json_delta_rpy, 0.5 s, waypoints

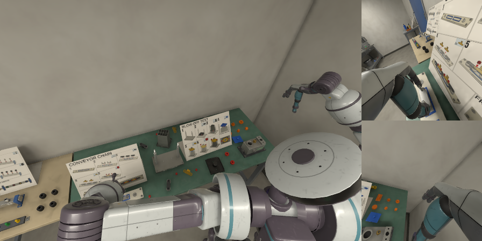R 667 -275 1341, 0 0 -100, 100 0 0, 119, tips 21 -14 152, 30 130 154, 6 130 155. L 133 852 910, 13 6 -99, 41 -91 0, 34, tips 23 -21 153, 21 -95 155, 8 -56 78. Base. Camera -167 371 2012, 68 3 -73, 6 -100 1

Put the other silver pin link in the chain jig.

{"right": {"position": {"x": 0.2, "y": -0.7, "z": -0.3}}, "left": {"position": {"x": -1.2, "y": -0.6, "z": -7.5}, "rotation": {"roll": -0.1, "pitch": -0.2, "yaw": 0.1}, "grip": 0.16, "thumb": {"thumb_x": 1.0, "thumb_y": -9.9, "thumb_z": -1.1}, "index": {"index_x": 0.5, "index_y": 9.0, "index_z": -0.9}, "middle": {"middle_x": 0.0, "middle_y": 0.0, "middle_z": -0.1}}, "base": {"forward": 0.0, "left": 0.1, "turn_left": 0.0}}
